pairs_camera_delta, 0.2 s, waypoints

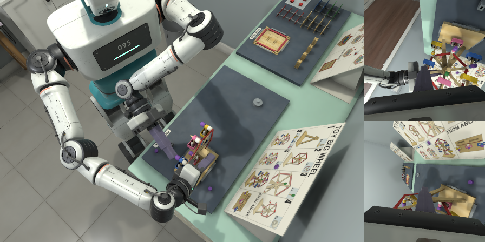R 97 126 815, 57 -38 73, -27 75 60, 0. L -33 110 786, 55 83 5, 54 -40 74, 0. Base. Camera 972, -5 -46 -89

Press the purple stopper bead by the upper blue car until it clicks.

R: position x=+0 y=+1 z=+1 rotation rx=+0.0 ry=-0.5 rz=-0.3 | L: position x=-1 y=-3 z=+2 rotation rx=-0.4 ry=+0.4 rz=-0.2 grip=+1 | base forward=+0 left=+0 turn_left=+0.0
